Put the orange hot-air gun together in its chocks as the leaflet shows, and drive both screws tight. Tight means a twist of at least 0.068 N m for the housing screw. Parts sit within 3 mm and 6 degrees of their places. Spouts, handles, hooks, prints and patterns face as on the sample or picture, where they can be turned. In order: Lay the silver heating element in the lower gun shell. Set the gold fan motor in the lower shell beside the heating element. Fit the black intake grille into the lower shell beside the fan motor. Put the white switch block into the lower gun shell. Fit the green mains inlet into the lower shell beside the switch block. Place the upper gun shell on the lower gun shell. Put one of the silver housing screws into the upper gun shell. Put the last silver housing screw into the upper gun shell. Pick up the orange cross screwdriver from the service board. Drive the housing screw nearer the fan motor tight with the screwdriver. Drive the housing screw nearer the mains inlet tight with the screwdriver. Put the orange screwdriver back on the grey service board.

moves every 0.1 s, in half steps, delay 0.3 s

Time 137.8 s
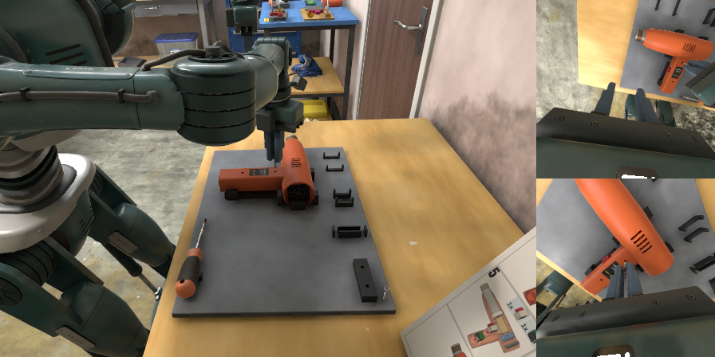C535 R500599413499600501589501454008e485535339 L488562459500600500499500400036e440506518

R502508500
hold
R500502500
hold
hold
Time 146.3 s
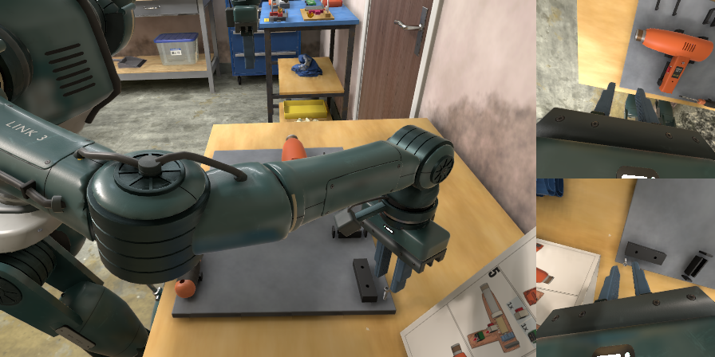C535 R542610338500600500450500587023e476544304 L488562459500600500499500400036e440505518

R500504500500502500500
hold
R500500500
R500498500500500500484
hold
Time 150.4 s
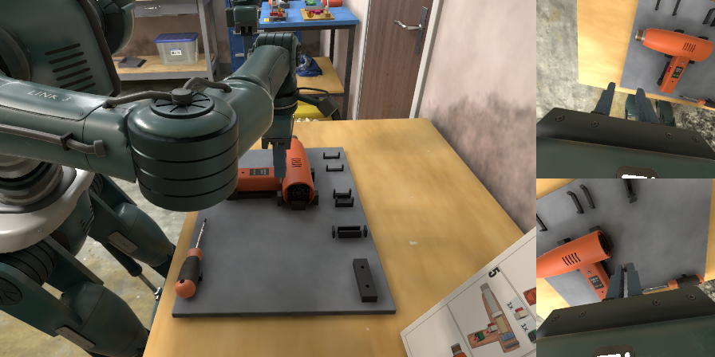C535 R501592389500600500496500400007e482536316 L488562459500600500499500400036e440505518

R464502548500424502500
R468504542500426500500
R470506538500424500500
R472510534500428500500
R476516530500436500500
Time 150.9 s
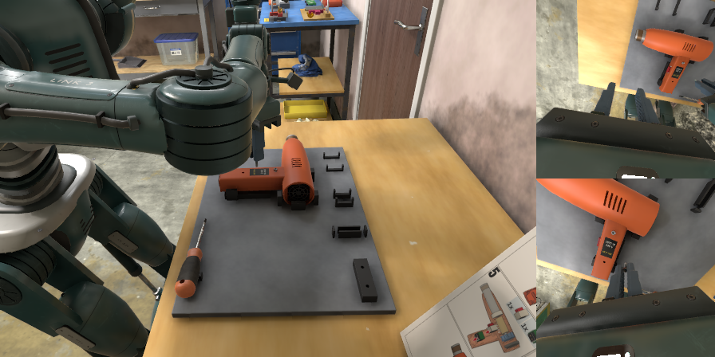C535 R490591404500600500564500423007e484536328 L488562459500600500499500400036e440505518

R480520524500450500500
R486522518500466500500
R492518512500482500500
R496514506500492500500
R498508502
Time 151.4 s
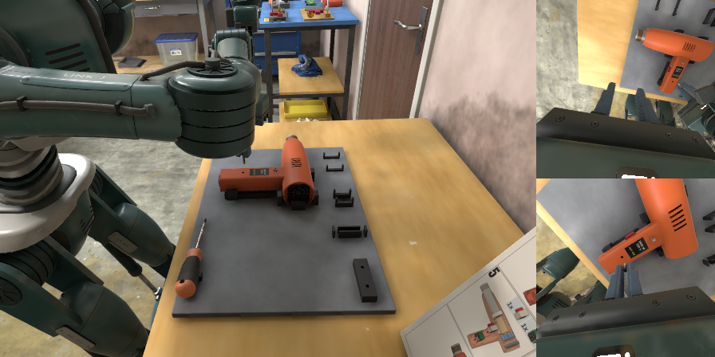C535 R483595412500600500596499471007e485537336 L488562459500600500499500400036e440505518

hold
hold
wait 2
R500504498
R500508498
R500512500500500502500
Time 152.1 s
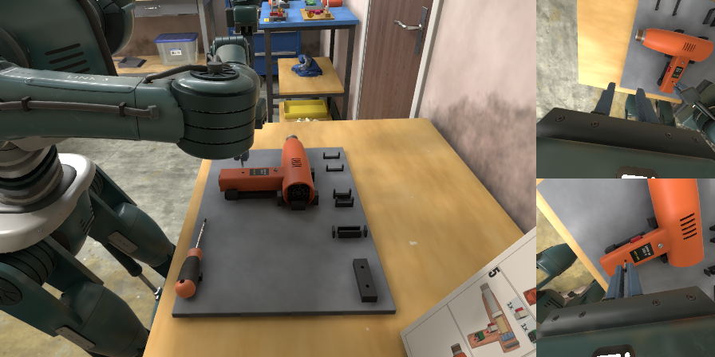C535 R482598413500600500597499477007e485538338 L488562459500600500499500400036e440505518

R500514500
R500514498502500502500
R500510498
R500508500
hold
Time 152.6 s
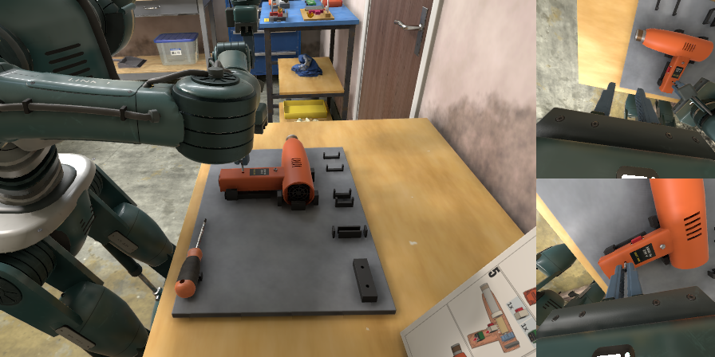C535 R482601413499600500597501477007e484540338 L488562459500600500499500400036e440505518

R500502500
hold
hold
R500506500
R500512500
R500516500
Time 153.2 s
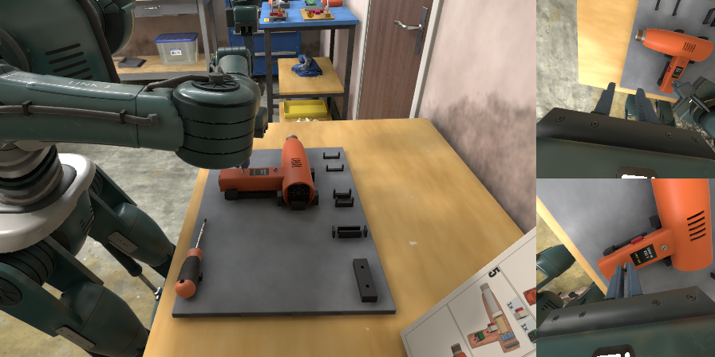C535 R482602412499600501597501477007e484541337 L488562459500600500499500400036e440505518

R500518500
R500514500
R500508500500508500500
R500504500500546500500
R500504500500586500500
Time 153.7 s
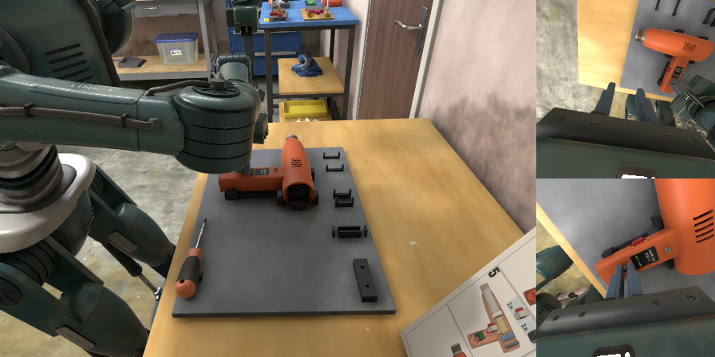C535 R482606412499600501597501477008e484542338 L488562459500600500499500400036e440505518

R500504500500604502500
R500504500500610502500
R500504500500610500500
R500504500502610500500
R500504500502608502500
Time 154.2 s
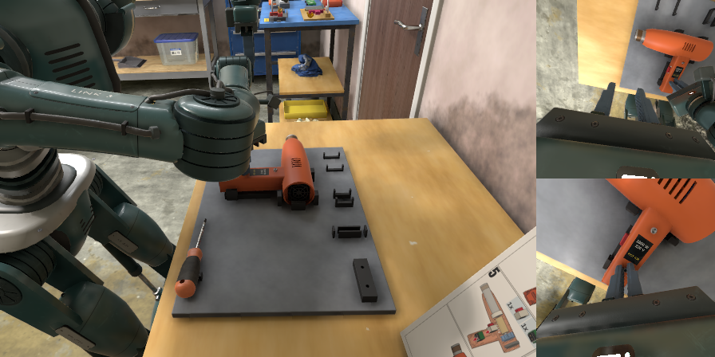C535 R482606412499600501564502423007e484545337 L488562459501600500499500400036e440505518

R500502500500608502500
R500502500500610500500
R500504500502610500500
R500502500502608500500
R500502500500608502500e490530500
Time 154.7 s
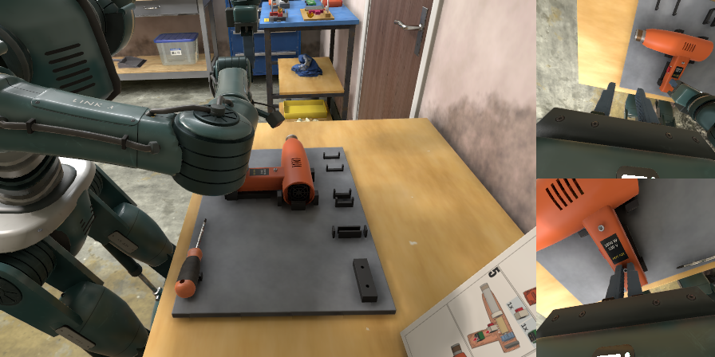C535 R482606412500600502467502405007e483549337 L488562459500600500499500400036e440505518

R500502500500610502500
R500502500502610500500
R500502500502608500500
R500502500500608500500
R500502500500608500500
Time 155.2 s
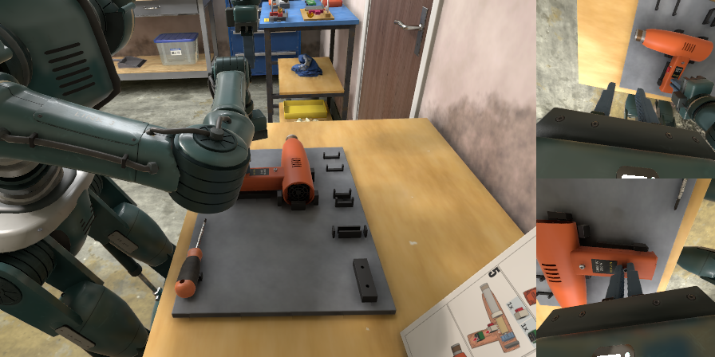C535 R482607412501600502402501479007e481555337 L488562459501600500499500400036e440505518

R500502502502608500500
R500502502502608502500
R500502500502610502500e494514506
R500502500500610500500
R500502500500608500500e502496502
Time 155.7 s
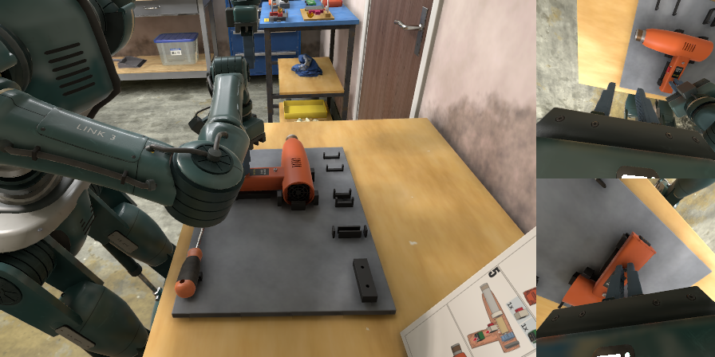C535 R482607412502600501431501572007e478561338 L488562459500600500499500400036e440505518

R500502500502606502500
R500502500502606502500e502494500
R500502500500610500500
R500502500500608500500
R500502500500608502500
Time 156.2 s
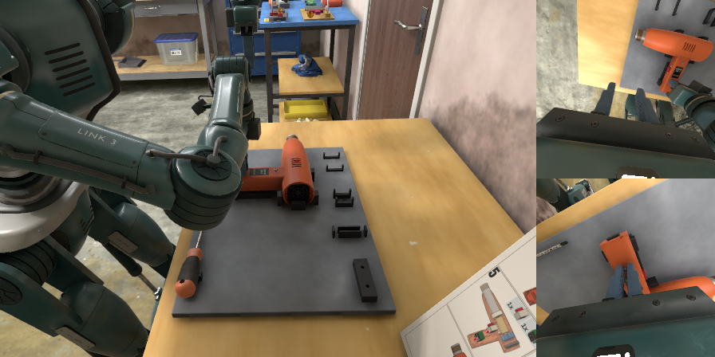C535 R482607412501600500536500593007e477562339 L488562459501600500499500400036e440505518

R500502500502600502500
R500502500500562500500
R500502500500522500500
hold
hold
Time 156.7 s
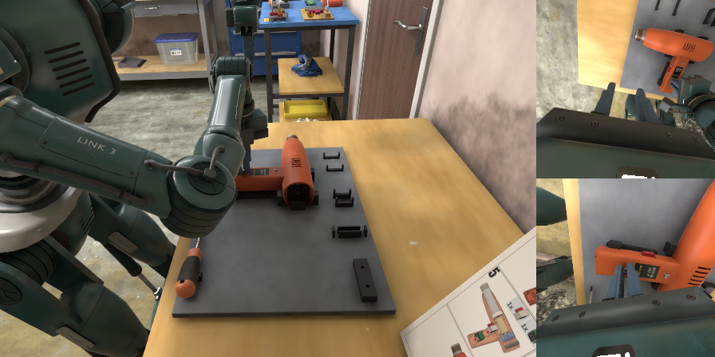C535 R482607412499600500595501531007e474568340 L488562459500600500499500400036e440505518

R500502500500498500507
hold
hold
hold
hold
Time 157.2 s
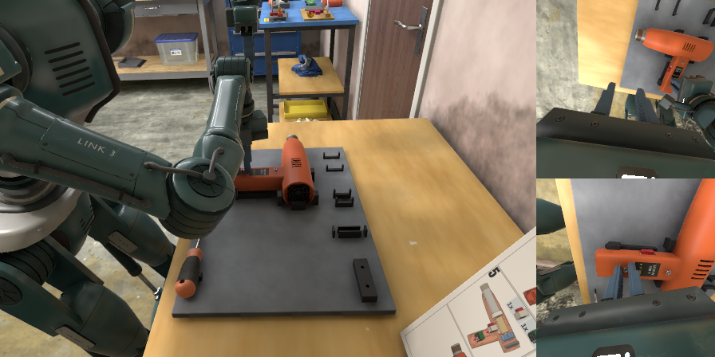C535 R482607412500600500596501529014e474568340 L488562459500600500499500400036e440505518

hold
R500496500
R500488500
R500478500
R500470498500496500500e512480498
R500462494502488500500e520466488
R500458488504478500500e524452478
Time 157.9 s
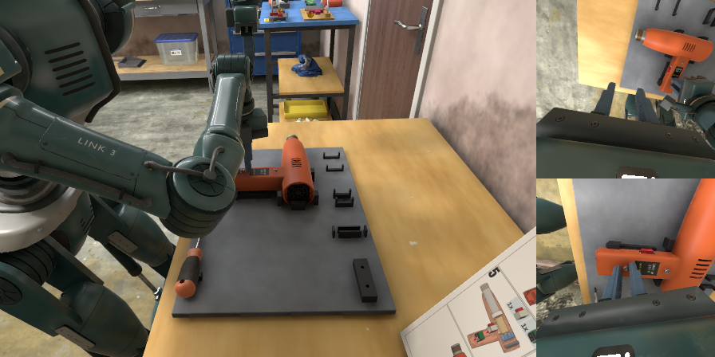C535 R482605412499600500596501530014e475568340 L488562459500600500499500400036e440505518

R500458482508464500500e524442464
R498460478510450498533e516454456
R498464474512438498500e508468454
R498468474514430496500e500482450
R498468470514426494500
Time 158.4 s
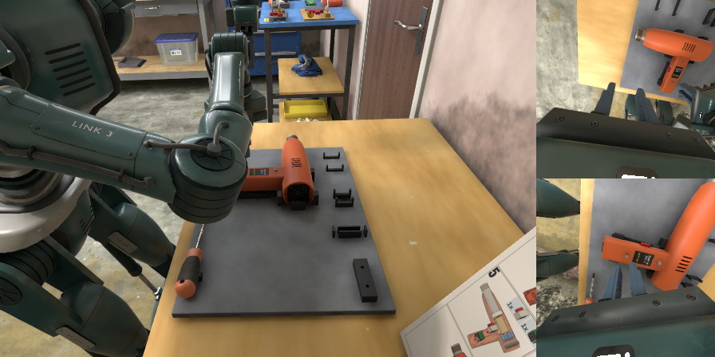C535 R482594409500600504587498550014e480557335 L488562459501600500499500400036e440505518

R496470466514426492500
R496470462514428490500
R498468458516426488500
R496468456516426488500
R496468454516428486500 L500500498500500500506
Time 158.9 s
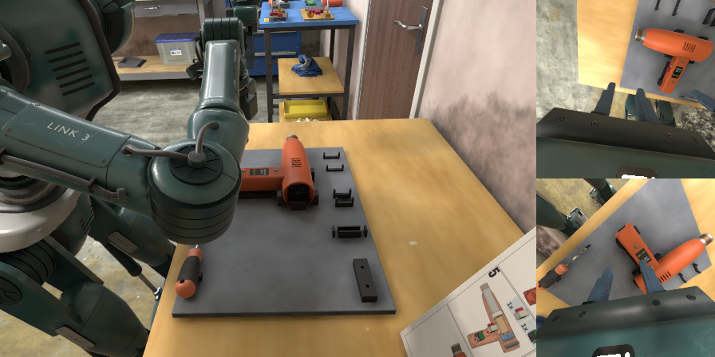C535 R481585401499599517536485592047e480552321 L488562459500600500499500400036e440505518

R496468454516430482500 L496504486498506500500
R496468450516428480500 L492508470496514500500
R496468448516428478500 L486514448494522500500
R496468448516430476500 L483520426492530500500
R496468446516430474500 L477528406490540498500
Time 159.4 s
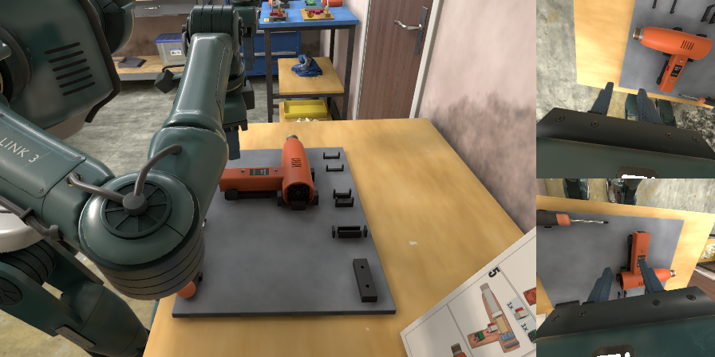C535 R480576388497595531467470589047e474549303 L488562457500600499496499400042e441505517

R496470446516432472500 L473532392488544496500e556488454
R496472446516432470500 L471534386486546496500e562488442
R496472446518434470500 L471534386486544496500e566498437
R494472446518434468500 L471536386486544494500e569506427
R496474448518434466500 L471536386486544492500e565506420
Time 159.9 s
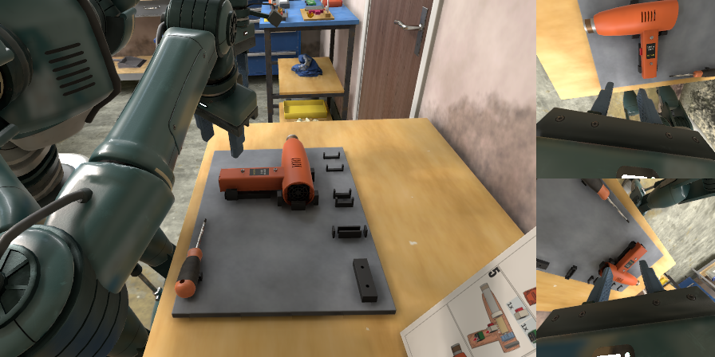C535 R479567373496590543414475544047e462547285 L482569433501600490462491408042e452503509

R496474450518436462500 L473538386486544492500e563512412
R496476450518438460500 L475540386486544492500e559520406
R496478452518438460500 L473542386486546488500
R496480454518438458500 L473544388484546486500
R496482456518440456500 L475548390484550484500
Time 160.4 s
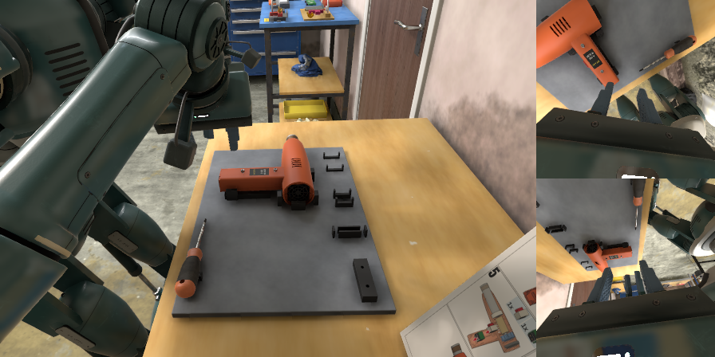C535 R478560359495583555402505483047e446545272 L474580401500598478427485433042e471504488

R498484458518442454500 L477554396484554482500e527542406
R498486462518444454500 L479560406484552482500e519542416
R496488466518444452500 L483562422484546482500
R496492470520446450500 L490556444486536486500
R498496470520448452500 L494548464490524490500
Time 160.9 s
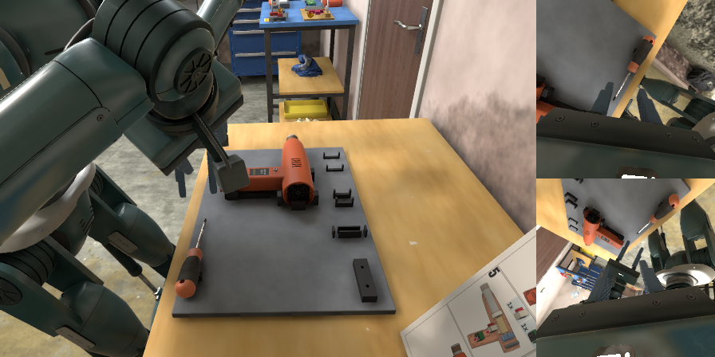C535 R477555346493575566436547440047e431542264 L466593371500594466403491476042e482513461

R498498474516456456500 L498534480496514494500
R498502478512466464500 L500522492498506496500
R498504484508476474500
R500504490506486484500
R500504494502494494500 L502500500
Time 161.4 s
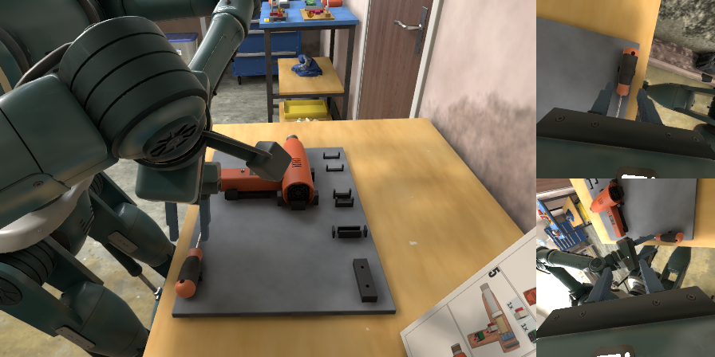C535 R476553338492566575494574433047e419536261 L464606359499591458400500501042e484524448

R498502498500498498500
hold
hold
hold
L500512502
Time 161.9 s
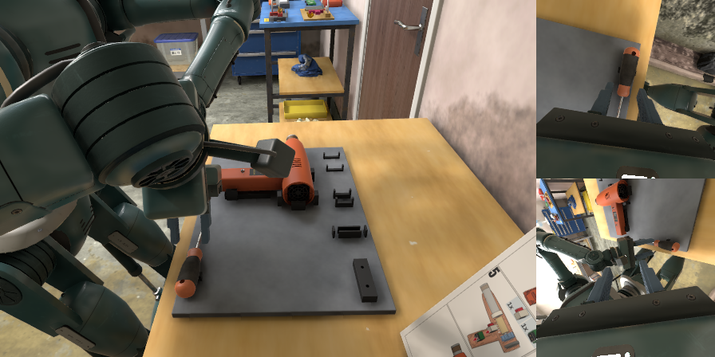C535 R476554336492564576508577436047e416533260 L464607359500591458400500502042e484525448

L500526502
L502538500500498500500
L502544500e498526486
L500536502e498518488
L500522500e500512498
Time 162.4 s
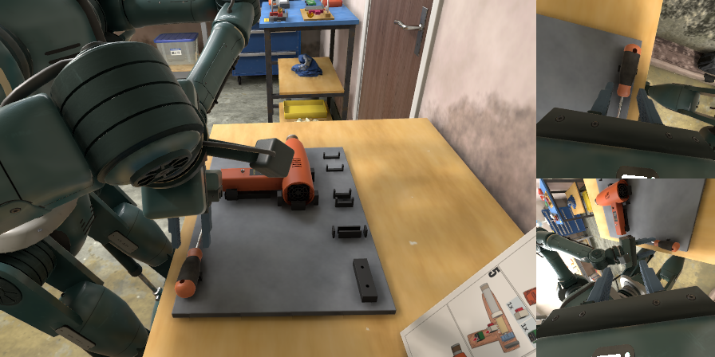C535 R476554337491564576508576436047e416533260 L464611359500591458400500501042e484527447

Le500508500
hold
hold
hold
L500500500502500500475
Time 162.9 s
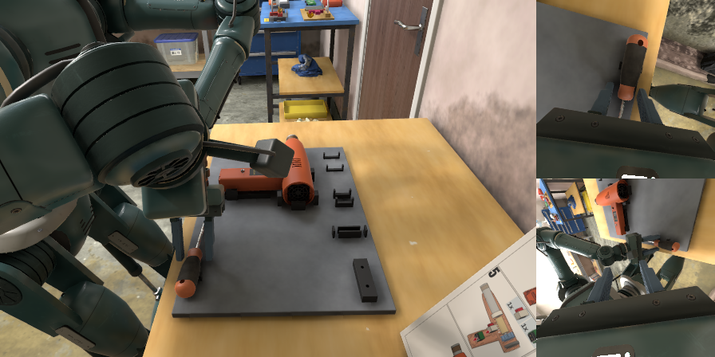C535 R476554337491564576508576436047e416533260 L464618359500591458400500501042e484532446

hold
hold
hold
hold
hold
hold
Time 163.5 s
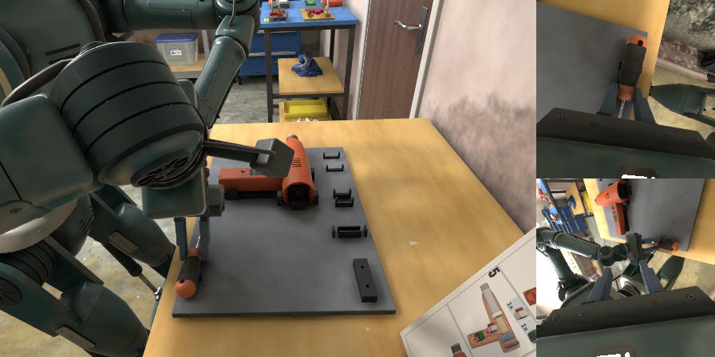C535 R476554337491564576508577436047e416533260 L464618359500591459400500501026e484532445

hold
L502496500
L502492500
R500504504 L500486500
R500510510 L500478502498500500500
R498518520 L504462504494498500500
R498524530 L508446506488496498500
R496530536 L512430510478496498500
